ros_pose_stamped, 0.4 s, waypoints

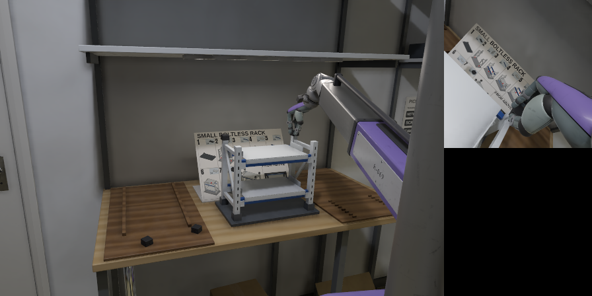R 899 -30 296, 6 3 -100, 94 34 6, 16, tips 15 32 122, 22 58 122, 3 69 125, -14 58 120, -27 58 108. Base. Camera -302 411 544, 96 -12 -25, -12 -99 1
pose: {position: {x: 0.8990, y: -0.0299, z: 0.2957}, orientation: {x: 0.574, y: 0.818, z: 0.030, w: 0.013}}
gripper: {position: 0.0158}
thumb: {thumb_x: 0.0153, thumb_y: 0.0323, thumb_z: 0.1219}
index: {index_x: 0.0218, index_y: 0.0576, index_z: 0.1218}
middle: {middle_x: 0.0030, middle_y: 0.0686, middle_z: 0.1253}
ring: {ring_x: -0.0140, ring_y: 0.0579, ring_z: 0.1205}
little: {little_x: -0.0271, little_y: 0.0577, little_z: 0.1075}
base: {forward: 0.0000, left: 0.0000, turn_left: 0.000}

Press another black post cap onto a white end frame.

pose: {position: {x: 0.8995, y: -0.0296, z: 0.2992}, orientation: {x: 0.575, y: 0.818, z: 0.031, w: 0.013}}
gripper: {position: 0.0188}
thumb: {thumb_x: 0.0151, thumb_y: 0.0305, thumb_z: 0.1214}
index: {index_x: 0.0218, index_y: 0.0583, index_z: 0.1217}
middle: {middle_x: 0.0034, middle_y: 0.0703, middle_z: 0.1248}
ring: {ring_x: -0.0139, ring_y: 0.0595, ring_z: 0.1207}
little: {little_x: -0.0271, little_y: 0.0587, little_z: 0.1075}
base: {forward: -0.0001, left: 0.0002, turn_left: 0.000}
